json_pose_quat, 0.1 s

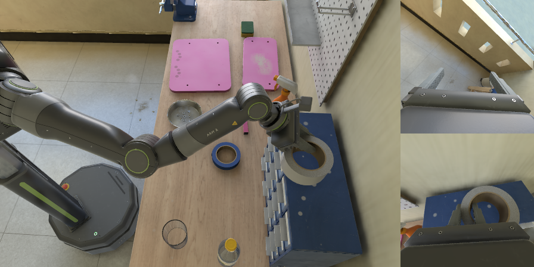R 591 -785 380, 47 -59 -65, -78 -63 0, 25. L 458 624 547, 48 49 -73, 88 -32 36, 110. Camera 161 -888 1002, 33 42 -84, 75 -66 -3
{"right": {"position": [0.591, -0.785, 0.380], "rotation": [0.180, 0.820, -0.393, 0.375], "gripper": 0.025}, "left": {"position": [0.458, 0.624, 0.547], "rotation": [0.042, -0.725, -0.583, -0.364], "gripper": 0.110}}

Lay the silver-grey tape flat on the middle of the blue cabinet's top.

{"right": {"position": [0.595, -0.789, 0.379], "rotation": [0.181, 0.820, -0.393, 0.375], "gripper": 0.000}, "left": {"rotation": [0.041, -0.725, -0.583, -0.364]}}
